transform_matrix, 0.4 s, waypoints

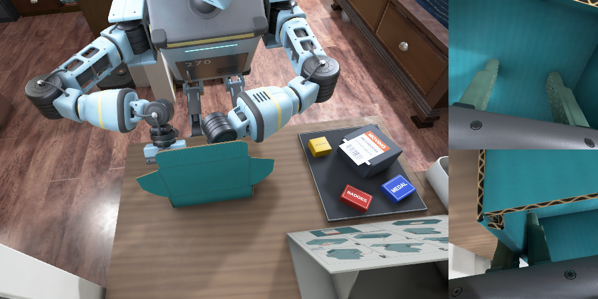R 560 -172 39, 60 -3 -80, -1 100 -4, 10. L 545 -16 15, 0 0 -100, -1 100 0, 55. Base. Camera 965 -24 708, -60 2 -80, 13 99 -7
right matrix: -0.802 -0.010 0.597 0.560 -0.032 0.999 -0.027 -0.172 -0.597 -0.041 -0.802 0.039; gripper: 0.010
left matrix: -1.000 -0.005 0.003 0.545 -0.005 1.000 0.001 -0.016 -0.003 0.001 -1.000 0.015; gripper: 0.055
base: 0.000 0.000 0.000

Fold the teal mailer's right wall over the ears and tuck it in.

right matrix: -0.807 0.003 0.590 0.562 -0.033 0.998 -0.051 -0.172 -0.589 -0.060 -0.806 0.010; gripper: 0.007
left matrix: -1.000 -0.004 -0.003 0.545 -0.004 1.000 0.008 -0.014 0.003 0.008 -1.000 0.000; gripper: 0.056
